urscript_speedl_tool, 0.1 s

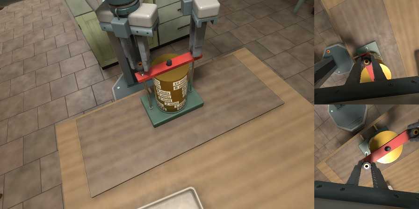R -85 348 357, 1 100 0, 94 -1 -33, 31. L 82 369 430, 0 100 0, 15 0 -99, 30. Base. Camera 644, -9 84 53, 99 10 0

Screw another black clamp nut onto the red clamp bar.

speedl(in_tool([-0.008, 0.007, 0.029, 0.06, -0.06, -0.09]), a=5) # right
rq_move(255) # right
speedl(in_tool([0.000, 0.000, 0.000, 0.00, 0.00, 0.00]), a=5) # left
rq_move(255) # left
set_base([0.000, 0.000, 0.00])
